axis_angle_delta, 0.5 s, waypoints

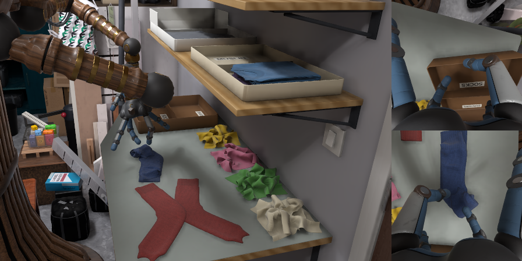R 481 115 884, 18 -26 -95, -56 77 -32, 50, tips 0 -35 179, 146 0 157, 0 35 178, -146 0 157. L 470 462 923, 0 0 -100, -68 74 0, 50, tips 0 35 179, 146 0 158, 0 -35 179, -146 0 157. Camera 379 -1275 1552, 21 89 -41, 98 -22 3

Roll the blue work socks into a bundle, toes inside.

right position: -0.3 2.4 -0.1; rotation: -0.31 -0.21 0.93 4.6; thumb: 0.0 0.0 0.0; index: 0.0 0.0 0.0; middle: 0.0 0.0 0.0; ring: 0.0 0.0 0.0
left position: 0.0 0.0 0.0; rotation: 0.48 -0.87 0.03 0.1; gripper: 5.0; thumb: 0.0 0.0 0.0; index: 0.0 0.0 0.1; middle: 0.0 0.0 0.0; ring: 0.0 0.0 0.0
